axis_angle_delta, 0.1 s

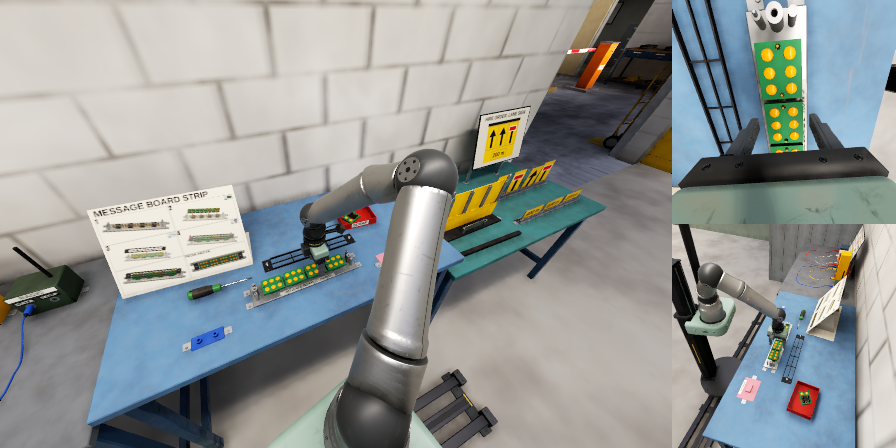R 478 -165 55, 2 -1 -100, -98 18 -2, 72. Base. Camera 1 100 714, 61 -44 -66, -59 -81 0

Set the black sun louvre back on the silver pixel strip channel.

position: 2.0 -0.6 2.2; rotation: 0.59 0.81 0.00 0.5
base: 0.0 0.0 0.0
